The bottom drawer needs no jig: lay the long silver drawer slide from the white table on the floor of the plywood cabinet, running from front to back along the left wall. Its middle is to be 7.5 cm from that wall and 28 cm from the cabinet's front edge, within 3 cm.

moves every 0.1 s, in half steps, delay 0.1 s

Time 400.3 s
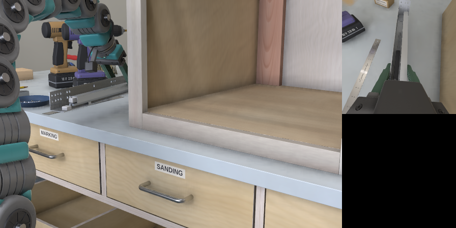C513 R467555563526578557591500458042e426495462

R470490392497482501500
R471490391497482501500
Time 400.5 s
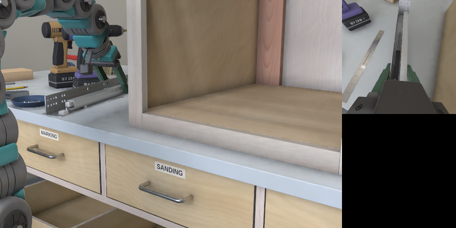C513 R463555551521578559594501465042e426493450

R472490392498484499500
R473492390498484499500
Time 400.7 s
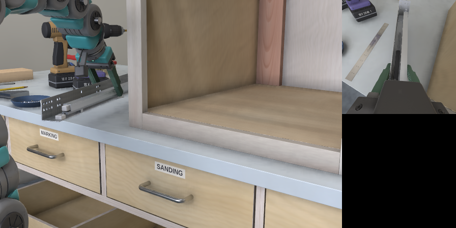C513 R460555542518578560596501471042e427493443

R476490389497482501500
R482490388497482501500
